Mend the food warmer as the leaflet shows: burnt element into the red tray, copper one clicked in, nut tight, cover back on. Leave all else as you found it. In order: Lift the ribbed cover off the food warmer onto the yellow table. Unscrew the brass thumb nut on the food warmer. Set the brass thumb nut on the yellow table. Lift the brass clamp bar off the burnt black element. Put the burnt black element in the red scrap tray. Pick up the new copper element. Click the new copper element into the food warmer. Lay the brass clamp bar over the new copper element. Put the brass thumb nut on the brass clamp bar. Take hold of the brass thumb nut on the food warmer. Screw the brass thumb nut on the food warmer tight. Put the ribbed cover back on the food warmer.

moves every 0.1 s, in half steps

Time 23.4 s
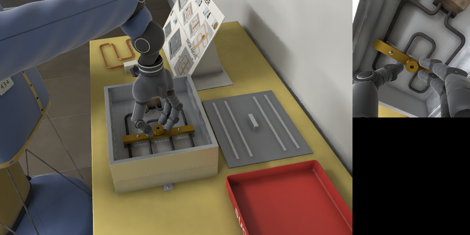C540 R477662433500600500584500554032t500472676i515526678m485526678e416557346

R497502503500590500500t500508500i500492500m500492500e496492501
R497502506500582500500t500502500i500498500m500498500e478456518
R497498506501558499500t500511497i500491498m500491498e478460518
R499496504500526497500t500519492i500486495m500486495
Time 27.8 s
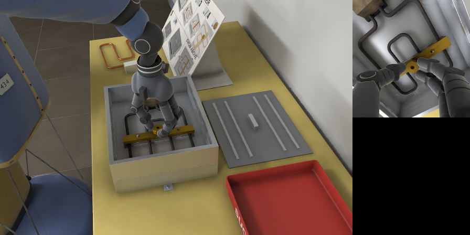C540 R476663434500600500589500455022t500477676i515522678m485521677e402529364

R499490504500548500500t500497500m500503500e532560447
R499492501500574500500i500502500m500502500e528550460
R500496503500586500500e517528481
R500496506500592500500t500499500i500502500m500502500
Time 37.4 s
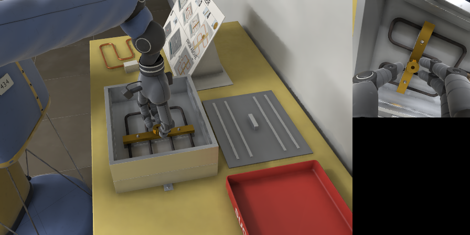C540 R477662433500600500460500591032t500472676i515526678m485527678e413552348

R496496501500594500500e504516490
R497498503500594500500
R496498504500594500500e506514492
R496498504500594500500
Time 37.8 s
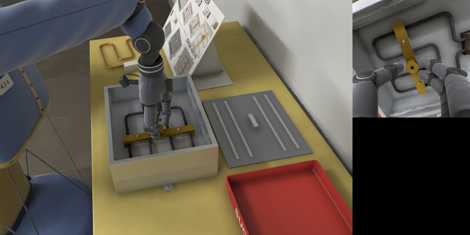C540 R477662433500600500529500596032t500472676i515526678m485527678e415554346

R496498501500594500500e504516490
R496500501500594500500
R496498504500594500500e506516492
R496500504500592500500t500502500i500497500m500498500e504510493
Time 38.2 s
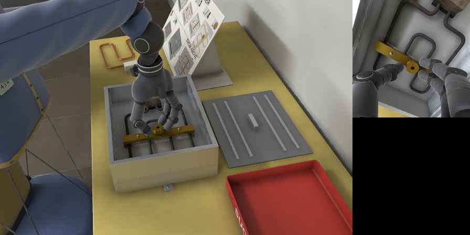C540 R476662433500600500585500552032t500472676i515526678m485527678e416557345

R496502504499586499500t500510500i500489500m500490500e490480507
R497502503499576499500t500503499i500497499m500498499e477454519
R499498504500548500500t500510497i500492497m500493498e483466514
R497498503500518500500t500516493i500487494m500488495
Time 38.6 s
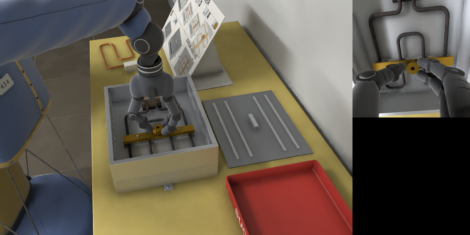C540 R476663434500600499600500501021t500478675i515521678m485522677e413551349

R497498500501504499500t500518492i500485494m500485495
Rt500511496i500490497m500490497
R499498501500498500500t500514495i500487496m500487496
R499498501499474501500t500517493i500485495m500485495
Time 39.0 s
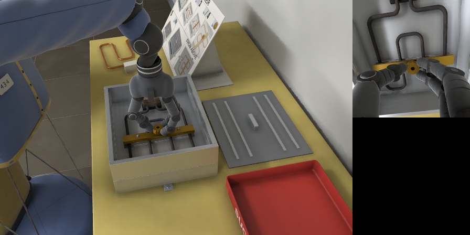C540 R476663434500600500600500500018t500480675i515520677m485521677e413551348

R499496499500444500500e494494503
R499498499500422500500t500514495i500488496m500489497
R500498500500412500500t500516494i500486496m500487496e496492504
R500496500500406500500t500519492i500483494m500484494
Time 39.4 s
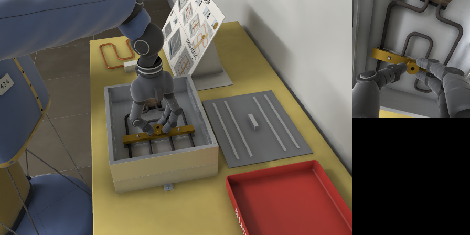C540 R476663433500600500586500551018t500479675i515520677m485520677e412549349

R500498500500406500500e494488506
R501498501500406500500
R501498501499406499500e496488510
R501498501499406499500
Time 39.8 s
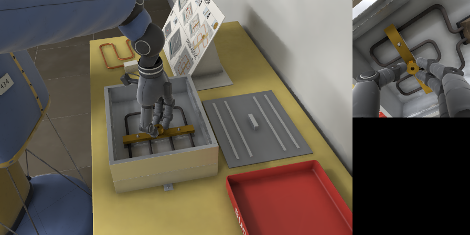C540 R477663433500600500531500595018t500480675i515520677m485520677e410545351

R501496501499406501500e496488510
R501498501499406501500
R503498503500406500500e494486511
R503498503500406500500
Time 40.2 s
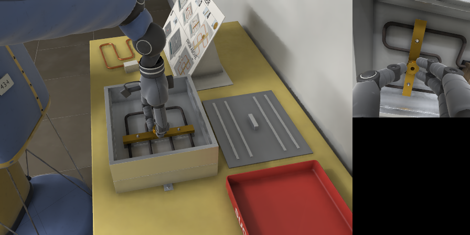C540 R477663433500600500461500592018t500480675i515520677m485520677e409542353

R500498503499406499500e494486511
R500498503499406499500
R500498503500406500500e494484511
R500498503500408500500
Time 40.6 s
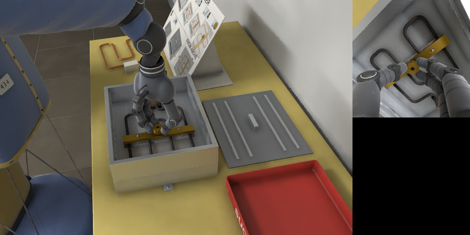C540 R478663433500600500410500544018t500480675i515520677m485520677e408538356

R499498504500406500500e494486511
R499498504500406500500
R497498503500404500500e493484513
R497498503500402500500
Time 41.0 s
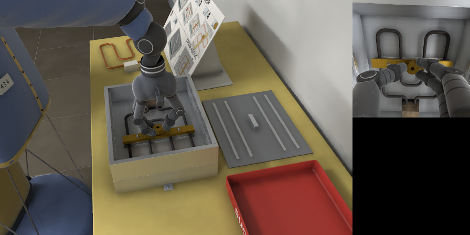C540 R478663434500600500403500474018t500480675i515519677m485520677e406535360

R496498504499402499500e491484514
R494498503500402500500
R496498501500402500500e491484514
R496498501500402500500
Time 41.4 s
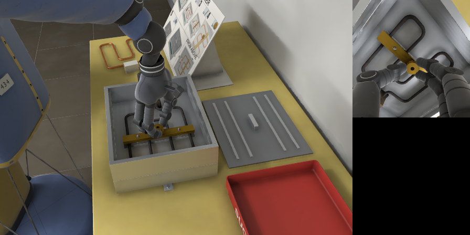C540 R477663434500600500447500415018t500479675i515519677m485520677e404530363

R494498503500402500500e490484515
R496498501500402500500
R496498501500402500500
R496498501500402500500e493482518
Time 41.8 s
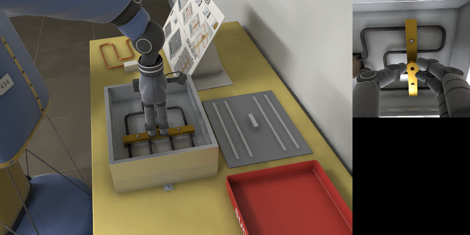C540 R477663434500600500519500402018t500479675i515519677m485520677e401527367

R494498500500402500500
R494498500500402500500t500515494i500488496m500489496
R496498501499410501500t500505498i500496499m500496499e512522478
R496498501499426501500t500499500i500501500m500501500e528554445
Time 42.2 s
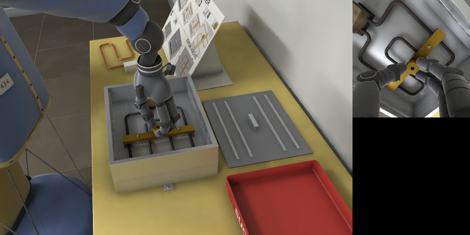C540 R476663434500600500579500439019t500480675i515520678m485521677e401525368

R497496500500458500500t500497500i500501500m500501500e525550448
R497494503500490500500t500497500i500502500m500503500e521536464
R497492506500528500500t500498500e526546461
R499490504500560500500t500499500i500501499e522544465
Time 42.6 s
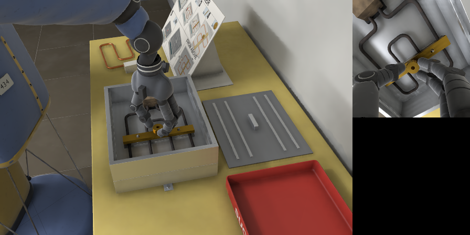C540 R476662434500600500585500447025t500476675i515523678m485524677e405535358

R501494501500580500500e516530479
R500496503500592500500
R500498503500596500500t500499500i500502500
R500498503500594500500t500498501m500501501e511518492
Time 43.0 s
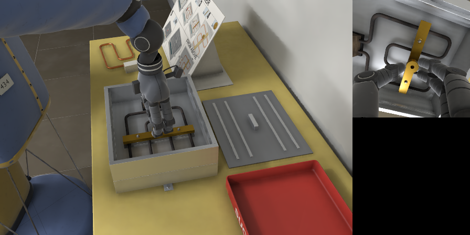C540 R477661434500600500534500406026t500475675i515524677m485524677e408540354

R500498503500594500500t500497501i500502501m500502501
R500498503500594500500
R501498501500596500500e511518492
R501496501500596500500i500501500m500501500
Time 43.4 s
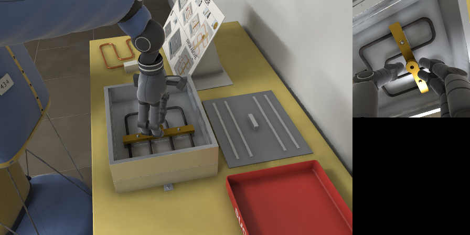C540 R477662434500600500463500407031t500473676i515526678m485525678e410544352

R501496501499596499500
R500498500499594499500e509516492
R500498500500590500500
R499498501500588500500e501502499
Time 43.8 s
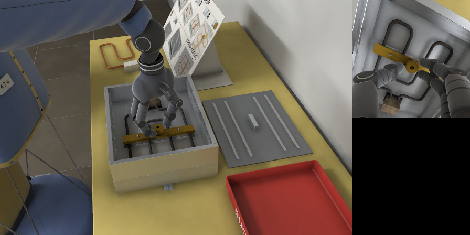C540 R477661434500600500411500454031t500473676i515527678m485526678e411547350

R500498500500590500500e501500501
R499496501500594500500
R500498500500596500500e507518490
R499498499500594500500
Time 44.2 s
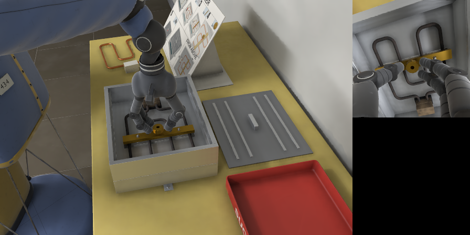C540 R478662433500600500403500523031t500473676i515527678m485526678e412548350

R497498500500594500500e507516490
R497498500500596500500
R497496503500594500500
R496498501500594500500e506516492
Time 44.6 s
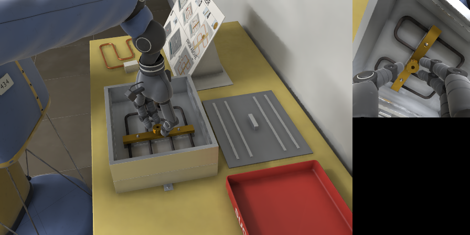C540 R478661433500600500442500582031t500473676i515527678m485526678e413552347

R496498501500594500500
R496496501499594499500e506514492
R496500501500596500500
R496502504500596500500t500502500i500498500m500497500e507516493
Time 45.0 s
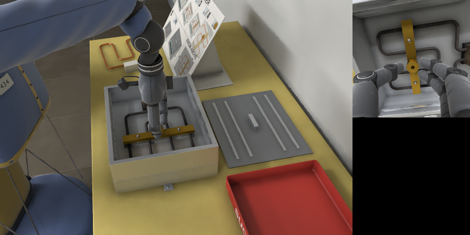C540 R477662433500600500510500599031t500473676i515527678m485526678e414554346

R497502503500588500500t500510500i500489500m500489500e494488506
R497500503500576500500t500504499i500497499m500496499e489480508
R496498504500548500500t500501500i500499500m500498500
Rt500506498i500495498m500494498
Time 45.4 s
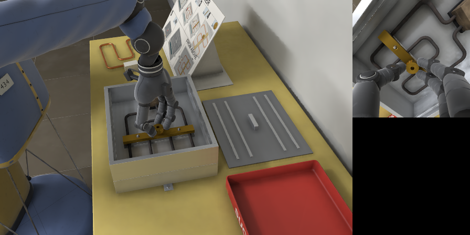C540 R476662433500600500561500580023t500477676i515522678m485522678e413552348

R499498501500502500500t500515495i500488497m500487496
Rt500517494i500486496m500485495
R499496501500498500500
R499496501500476500500
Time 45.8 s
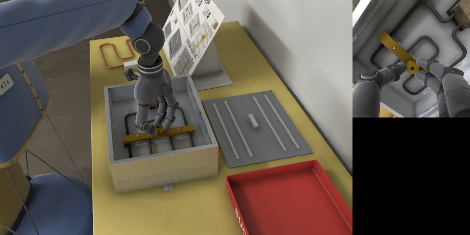C540 R477662433500600500561500579018t500479676i515520678m485519678e413552347

R499496501500446500500e496496501
R499496501500424500500t500517493i500487495
R500496503500412500500t500519492i500485494m500485494e496490504
R501496501500406500500t500521491i500483494m500483494
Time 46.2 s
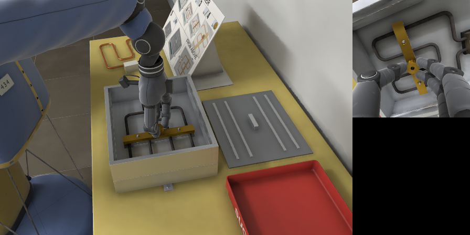C540 R477662433500600500513500599018t500479676i515520678m485519678e412550348

R500496503499406499500t500522490i500482493m500482493e496488507
R500496503499406499500
R500496503500406500500e496486510
R500496503500406500500
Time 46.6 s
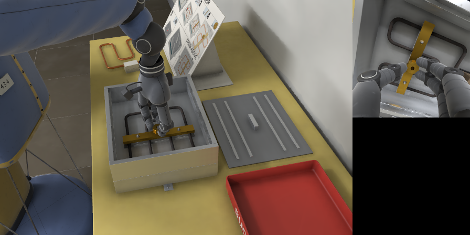C540 R477662433500600500444500583017t500480676i515520678m485519678e411547350

R500496503500406500500e496488510
R500496503500406500500
R499496504499406499500e494486511
R497496503499406499500
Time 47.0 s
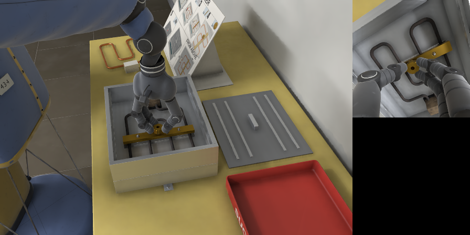C540 R478662433500600500403500526017t500480676i515520678m485519678e410543353

R497496503500406500500e493486510
R497496503500406500500
R497496503500406500500
R496496501500406500500e491484511
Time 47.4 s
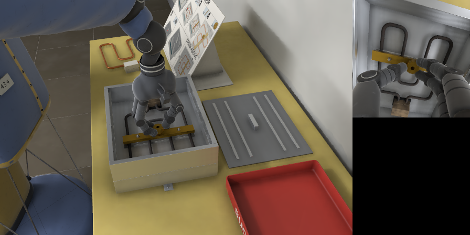C540 R478662434500600500410500456017t500480676i515520678m485519678e409540355

R496496501499406499500
R496496501499406499500
R496496501500406500500e491486508
R496496501500406500500
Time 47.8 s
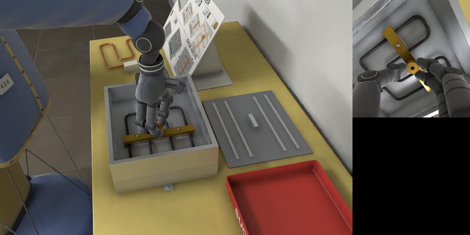C540 R477662434500600500461500408017t500480676i515520677m485519678e406536358

R496496501500406500500e491484511
R497496500500406500500
R496496501500406500500
R496496501500406500500e490484513
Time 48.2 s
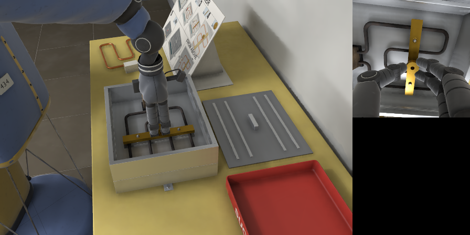C540 R477662434500600500531500405017t500480676i515520677m485519678e404533361

R497496500500406500500
R496496501500414500500e504512490
R496494501500426500500e521542464
R499492501500452500500e518538466
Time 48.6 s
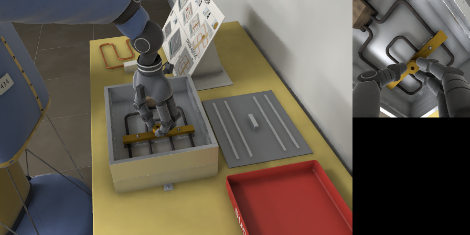C540 R476662434500600500582500443017t500480676i515520678m485519678e405534359

R499490501e509518486
hold
hold
hold
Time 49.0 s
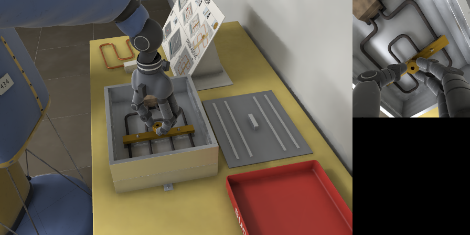C540 R476661434500600500587500450017t500480676i515520678m485519678e405536357

hold
R497478503
R497456503
R494430508500502500500
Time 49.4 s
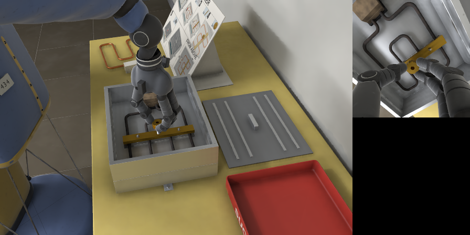C540 R476657434500600500586500450017t500480676i515520678m485519678e403534358

R490418521500506500500
R478438555499516501500e489470532
R467472587499528501500e513480546
R461490604499534501500e529488547
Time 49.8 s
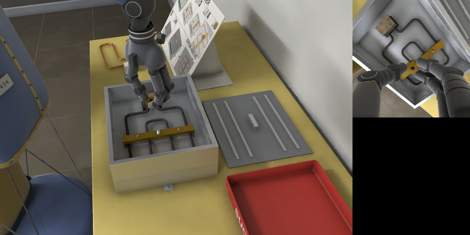C540 R472645445500600500580500440017t500480676i515520678m485519678e401528364

R460496605500534500500e534494545
R458498604500534500500e536496546
R456500604501534501500e536498549
R457498605503534500500e536500552
